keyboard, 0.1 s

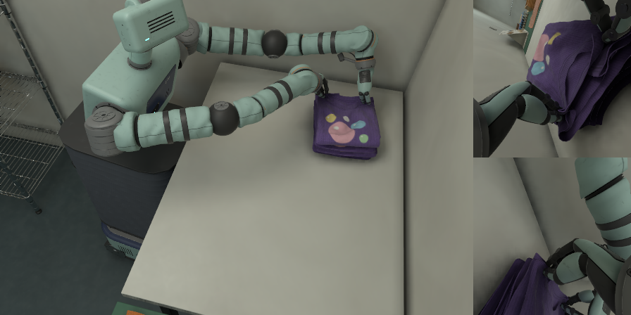R 296 941 1010, 48 87 -1, 26 -13 96, 0, tips 13 36 103, 18 48 105, 4 47 104. L 435 943 980, 35 94 1, 15 -7 99, 0, tips 12 -31 106, 20 -39 104, 3 -41 106. Base. Camera 1018, 0 79 62, 100 0 0

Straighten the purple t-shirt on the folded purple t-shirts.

L> r2 i1
